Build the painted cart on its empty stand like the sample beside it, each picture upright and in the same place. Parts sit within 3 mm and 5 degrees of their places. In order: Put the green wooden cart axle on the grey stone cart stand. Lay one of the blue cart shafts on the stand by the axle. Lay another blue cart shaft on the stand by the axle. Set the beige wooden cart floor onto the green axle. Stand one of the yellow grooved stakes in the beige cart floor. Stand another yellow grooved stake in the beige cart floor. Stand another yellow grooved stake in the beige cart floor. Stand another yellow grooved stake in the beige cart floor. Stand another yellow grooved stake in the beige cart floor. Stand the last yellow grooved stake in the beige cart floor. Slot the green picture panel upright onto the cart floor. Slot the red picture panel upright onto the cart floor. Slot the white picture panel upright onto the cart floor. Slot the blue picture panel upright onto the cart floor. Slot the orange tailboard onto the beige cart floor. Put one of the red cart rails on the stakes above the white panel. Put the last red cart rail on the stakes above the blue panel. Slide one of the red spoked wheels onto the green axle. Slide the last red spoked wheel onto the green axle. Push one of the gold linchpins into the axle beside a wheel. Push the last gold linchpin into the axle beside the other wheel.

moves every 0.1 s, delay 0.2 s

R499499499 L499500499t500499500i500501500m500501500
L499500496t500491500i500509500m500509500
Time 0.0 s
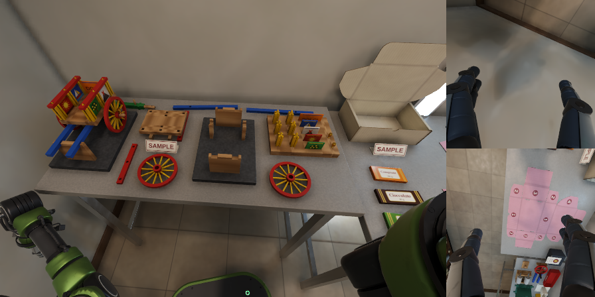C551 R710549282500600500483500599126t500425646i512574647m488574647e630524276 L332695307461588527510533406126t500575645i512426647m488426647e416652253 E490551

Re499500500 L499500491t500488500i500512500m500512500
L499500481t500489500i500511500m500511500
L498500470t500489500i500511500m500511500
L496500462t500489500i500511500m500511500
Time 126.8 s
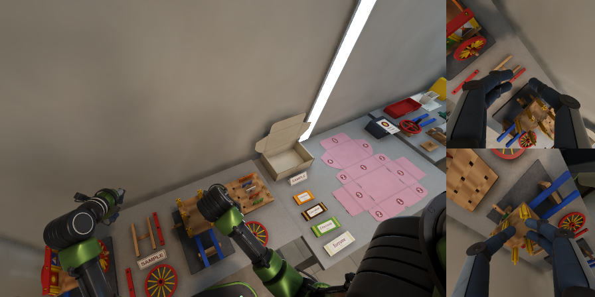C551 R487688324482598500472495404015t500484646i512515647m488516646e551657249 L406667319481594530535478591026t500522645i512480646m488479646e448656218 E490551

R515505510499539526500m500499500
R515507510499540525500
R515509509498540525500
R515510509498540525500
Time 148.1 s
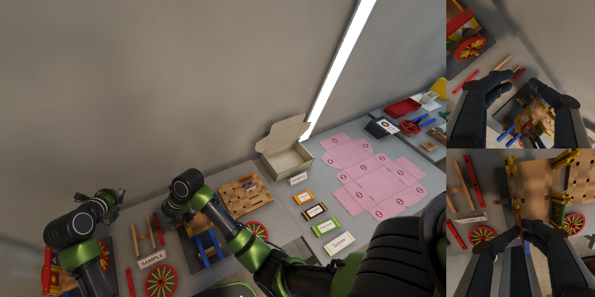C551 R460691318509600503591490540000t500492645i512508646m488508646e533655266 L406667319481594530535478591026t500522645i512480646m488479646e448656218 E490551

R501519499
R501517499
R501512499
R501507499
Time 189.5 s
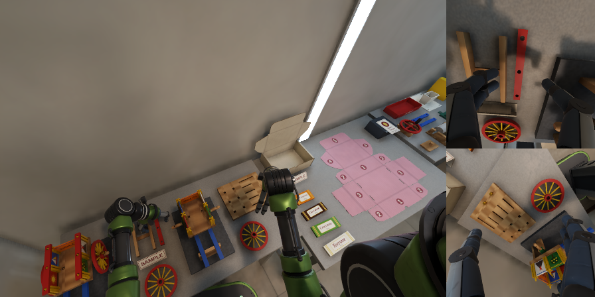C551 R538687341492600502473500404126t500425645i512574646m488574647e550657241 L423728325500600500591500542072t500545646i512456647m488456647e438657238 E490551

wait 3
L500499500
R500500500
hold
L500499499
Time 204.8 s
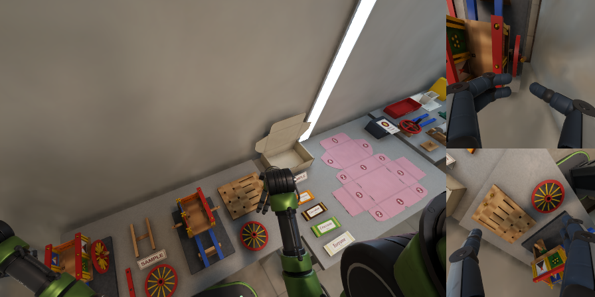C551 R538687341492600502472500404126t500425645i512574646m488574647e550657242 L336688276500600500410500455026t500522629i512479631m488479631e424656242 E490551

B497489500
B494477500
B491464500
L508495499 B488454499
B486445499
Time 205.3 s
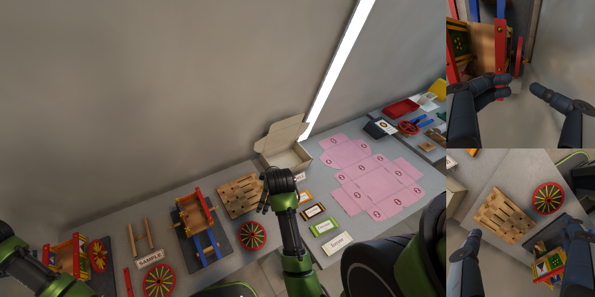C551 R540687341493600502472500404126t500425645i512574646m488574647e554657241 L338689276501600500411501455026t500522629i512479631m488479631e427656242 E490551

B485440499
B485437499
B485438499
B485441499
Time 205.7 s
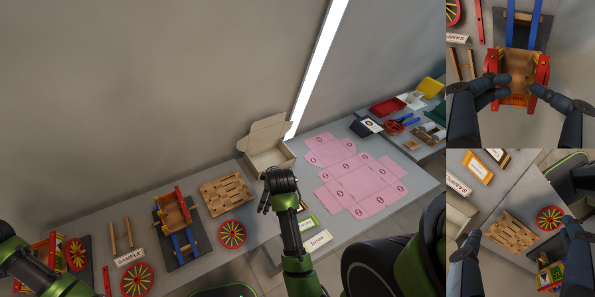C551 R539687341492600502472500404126t500425645i512574646m488574647e550657241 L337688276500600500410500455026t500522629i512479631m488479631e424656242 E490551

B486446499
B488453499
B490462499
B493473500
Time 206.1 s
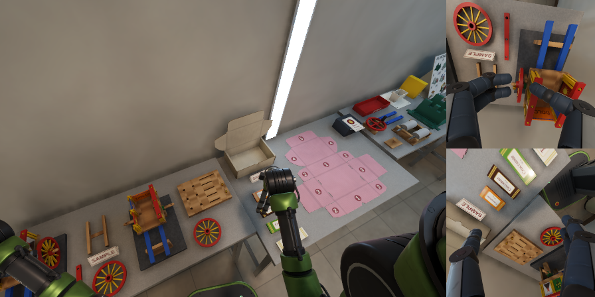C551 R538687341492600502472500404126t500425645i512574646m488574647e550657241 L336688276500600500411500455026t500522629i512479631m488479631e423656242 E490551

B496485500
hold
hold
hold
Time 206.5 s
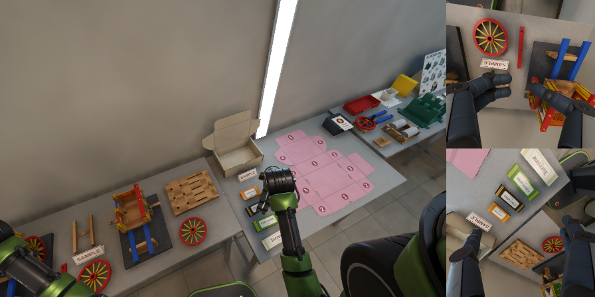C551 R537687342492600502472500404126t500425645i512574646m488574647e548657242 L335688276499600500411499455026t500522629i512479631m488479631e421656242 E490551

hold
hold
R504500498
hold
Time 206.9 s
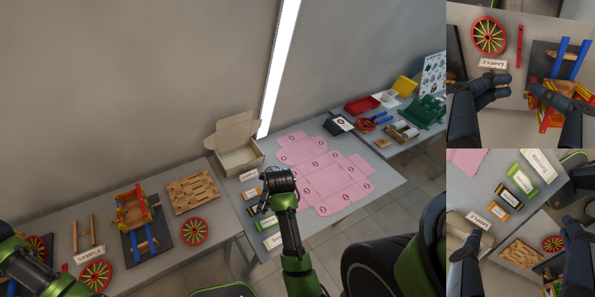C551 R539687341492600502472500404126t500425645i512574646m488574647e552657241 L337689276500600500411500455026t500522629i512479631m488479631e425656242 E490551

hold
hold
E502500
E519503
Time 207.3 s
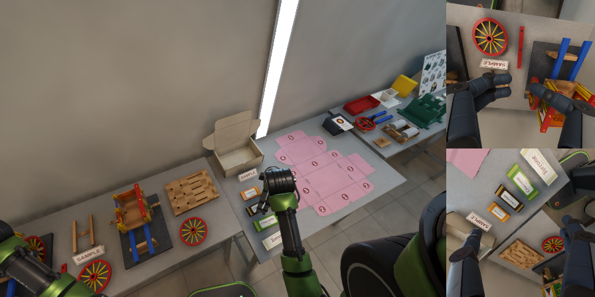C551 R538687341492600502472500404126t500425645i512574646m488574647e550657241 L336688276500600500411500455026t500522629i512479631m488479631e423656242 E490551

E549508
E582514
E605518
E608519
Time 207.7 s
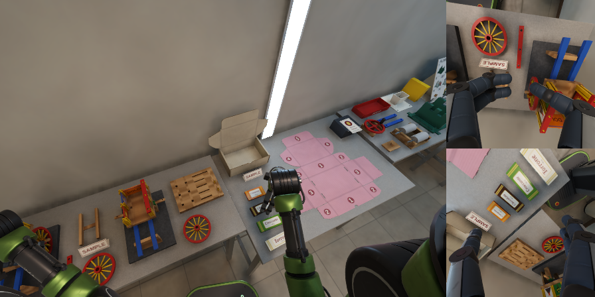C552 R546687338492600503466500406126t500425645i512574646m488574647e551657238 L340688287500600500408500462026t500522629i512479631m488479631e425655247 E494552

E591516
E559510
hold
hold
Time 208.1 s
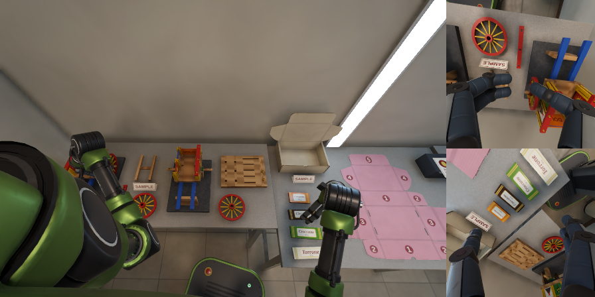C556 R587685308494600506429500429126t500425645i512574646m488574647e549655215 L378687349500600500400500504026t500522629i512479631m488479631e439654277 E519556

hold
hold
hold
hold
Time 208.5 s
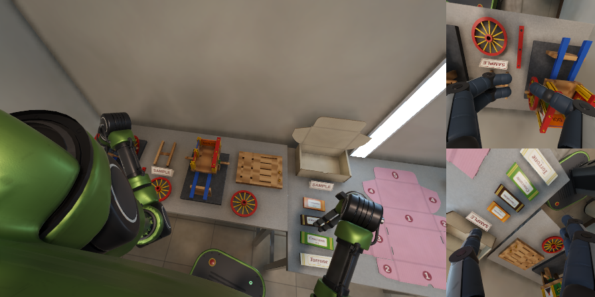C557 R594685299495600506422500437126t500425645i512574646m488574647e547655210 L391686361500600500401500515026t500522629i512479631m488479631e444654283 E525557

L500508498
L500520498
L500540497
L500556497
L500566496
L501566496
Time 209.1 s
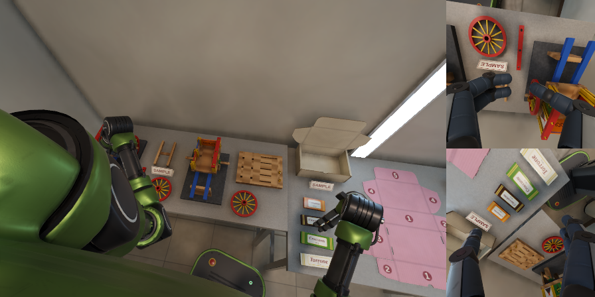C557 R594685299495600506422500437126t500425645i512574646m488574647e547655210 L391693361500600500401500514026t500522629i512479631m488479631e444654282 E525557

L501559496
L501550497501499500500
L500536497
L500523498
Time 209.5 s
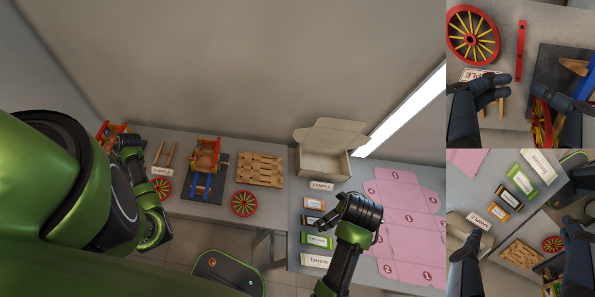C557 R594685299495600506422500437126t500425645i512574646m488574647e547655210 L391716360500600499401500514026t500522629i512479631m488479631e445654280 E525557

L500511498
hold
hold
hold
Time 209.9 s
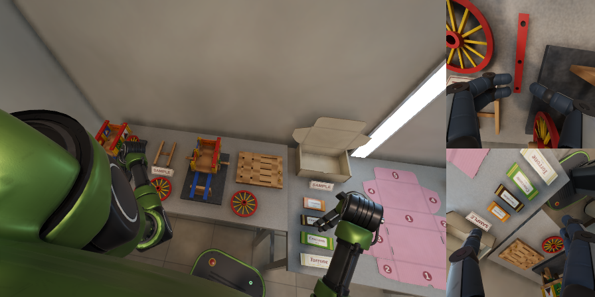C557 R594685299495600506422500437126t500425645i512574646m488574647e547655210 L391727359500600500401500514026t500522629i512479631m488479631e445654280 E525557

hold
hold
L501499499
hold
hold
L501499499
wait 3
L501503498
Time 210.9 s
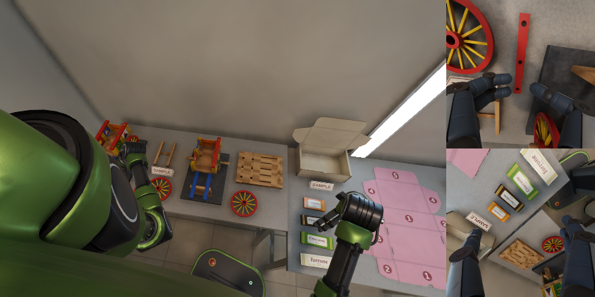C557 R594685299495600506422500437126t500425645i512574646m488574647e547655210 L392727359500600500401500514026t500522629i512479631m488479631e445654280 E525557

L502509498
L503519498
L503526498
L502529498
L501526499
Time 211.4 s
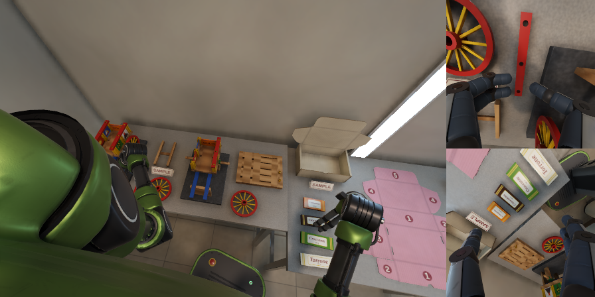C557 R594685299495600506422500437126t500425645i512574646m488574647e547655210 L392730359500600500401500514026t500522629i512479631m488479631e445654280 E525557

L500519499
L500511499t500496500i500504500m500505500
Lt500495500i500505500
L501501499t500495500i500505500m500505500
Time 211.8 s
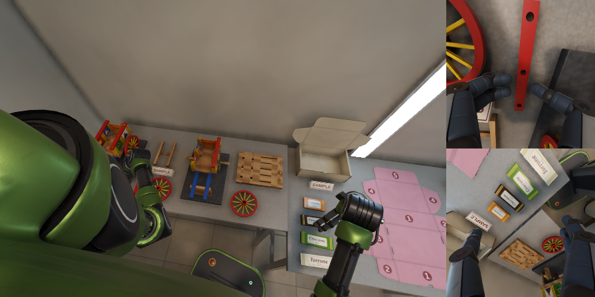C557 R594685299495600506422500437126t500425645i512574646m488574647e547655210 L393739359500600500401500514026t500522629i512479631m488479631e444654283 E525557

Lt500495501i500505500m500505500
Lt500495501i500505500m500505500
Lt500499499i500501499m500501499
L501501498499500500500t500498497i500502498m500502498
